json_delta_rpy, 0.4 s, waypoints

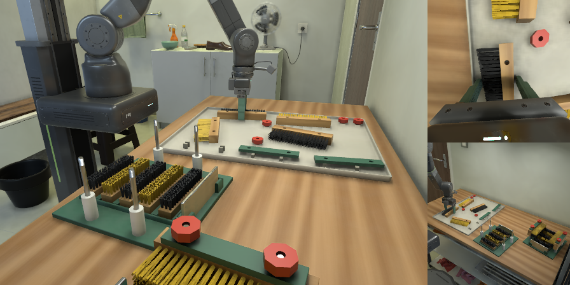R 481 120 20, 0 0 -100, 16 -99 0, 76. Base. Camera 693 -799 301, -30 88 -38, 95 32 -1

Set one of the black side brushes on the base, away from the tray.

{"arm": {"position": {"x": -0.4, "y": 0.3, "z": 0.3}, "rotation": {"roll": 0.0, "pitch": 0.1, "yaw": 0.0}, "grip": 0.49}}
